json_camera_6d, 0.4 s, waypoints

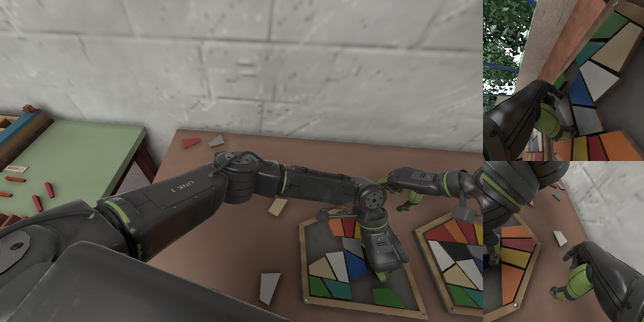R 424 109 578, 0 62 79, -67 -59 46, 42, tips 15 7 125, 15 85 125, 6 44 74, -10 41 66, -21 39 59. L 353 262 527, 43 52 74, -9 -78 61, 44, tips 15 -6 124, 15 -86 126, 7 -45 63, -10 -42 56, -22 -42 51. Base. Camera 605, 0 -62 -79
{"right": {"position": [0.424, 0.109, 0.578], "rotation": [-0.744, 0.528, -0.409, -0.668, -0.585, 0.460], "gripper": 0.042, "thumb": [0.015, 0.007, 0.125], "index": [0.015, 0.085, 0.125], "middle": [0.006, 0.044, 0.074], "ring": [-0.010, 0.041, 0.066], "little": [-0.021, 0.039, 0.059]}, "left": {"position": [0.353, 0.262, 0.527], "rotation": [-0.899, 0.330, 0.287, -0.093, -0.785, 0.612], "gripper": 0.044, "thumb": [0.015, -0.006, 0.124], "index": [0.015, -0.086, 0.126], "middle": [0.007, -0.045, 0.063], "ring": [-0.010, -0.042, 0.056], "little": [-0.022, -0.042, 0.051]}, "base": [0.000, 0.000, 0.000]}

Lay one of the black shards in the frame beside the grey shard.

{"right": {"position": [0.424, 0.109, 0.578], "rotation": [-0.744, 0.528, -0.409, -0.668, -0.585, 0.460], "gripper": 0.041, "thumb": [0.015, 0.008, 0.125], "index": [0.015, 0.086, 0.125], "middle": [0.006, 0.043, 0.074], "ring": [-0.010, 0.041, 0.066], "little": [-0.021, 0.039, 0.059]}, "left": {"position": [0.355, 0.260, 0.525], "rotation": [-0.904, 0.300, 0.305, -0.093, -0.833, 0.545], "gripper": 0.046, "thumb": [0.015, -0.005, 0.124], "index": [0.015, -0.088, 0.126], "middle": [0.007, -0.042, 0.071], "ring": [-0.010, -0.040, 0.062], "little": [-0.021, -0.038, 0.056]}, "base": [0.000, 0.000, 0.000]}
